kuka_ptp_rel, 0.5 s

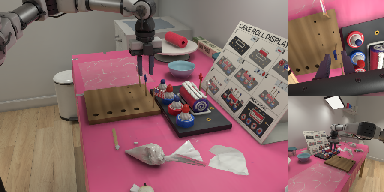R joints -67 99 91 103 -99 -87 55, 723 128 881, 0 0 -100, 100 -2 0, 28. Torso joints 581. Base. Camera 455 -801 1280, 24 86 -46, 96 -28 -1

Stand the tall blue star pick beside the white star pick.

PTP_REL {A1 0.14, A2 -1.60, A3 1.42, A4 0.19, A5 1.89, A6 1.00, A7 -0.23}
GRIP(0.0)
